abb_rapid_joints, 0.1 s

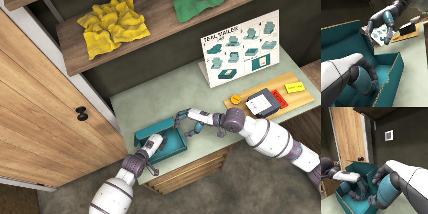R joints 59 29 -42 103 64 -43 24, 719 86 124, -5 70 -71, 85 40 33, 43, tips 21 25 153, 30 87 154, 6 91 155. L joints 78 62 -75 106 70 -26 7, 712 205 21, 15 -25 -96, -76 59 -27, 2, tips 24 -52 149, 30 -74 154, 6 -74 154. Torso joints 485. Base. Camera 335 148 1200, 44 0 -90, -29 -95 -15
T_ROB_R: MoveAbsJ [59.0,28.7,-42.4,103.4,64.3,-43.3,24.3], vmax, fine, tool0;
T_ROB_R: g_MoveTo 43.5;
T_ROB_R: Set_thumb [21.2,25.2,152.9];
T_ROB_R: Set_index [29.6,87.4,153.8];
T_ROB_R: Set_middle [6.1,90.7,154.6];
T_ROB_L: MoveAbsJ [77.5,62.1,-74.9,106.1,70.4,-26.4,7.1], vmax, fine, tool0;
T_ROB_L: g_MoveTo 1.7;
T_ROB_L: Set_thumb [23.9,-52.1,149.4];
T_ROB_L: Set_index [29.9,-74.0,154.1];
T_ROB_L: Set_middle [6.0,-74.5,154.1];
Set_torso [485.2];
Set_base [0.0,0.0,0.0];

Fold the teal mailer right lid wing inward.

T_ROB_R: MoveAbsJ [61.3,26.2,-43.1,100.4,64.4,-43.9,23.9], vmax, fine, tool0;
T_ROB_R: g_MoveTo 44.2;
T_ROB_R: Set_thumb [21.2,25.0,152.9];
T_ROB_R: Set_index [30.0,88.7,153.9];
T_ROB_R: Set_middle [6.1,90.8,154.6];
T_ROB_L: MoveAbsJ [76.6,61.7,-75.2,105.4,69.4,-25.3,7.3], vmax, fine, tool0;
T_ROB_L: g_MoveTo 19.6;
T_ROB_L: Set_thumb [19.9,-34.1,154.4];
T_ROB_L: Set_index [29.9,-75.2,154.3];
T_ROB_L: Set_middle [6.0,-74.9,154.1];
